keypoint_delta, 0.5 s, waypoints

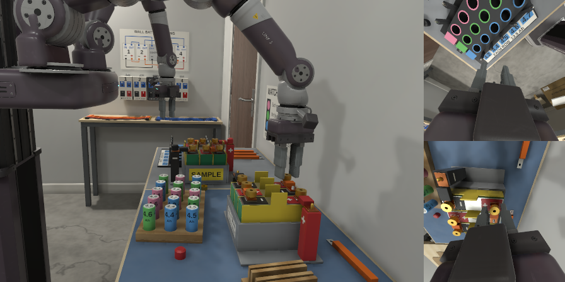R 181 215 673, 0 100 -1, 94 1 34, 28. L -183 171 1272, 0 100 0, -76 0 -65, 34. Base. Camera 349, 1 21 98, 100 -3 0

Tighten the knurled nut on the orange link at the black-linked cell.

R500500499538500499463500505 L500500500500500500500500500 B500500500
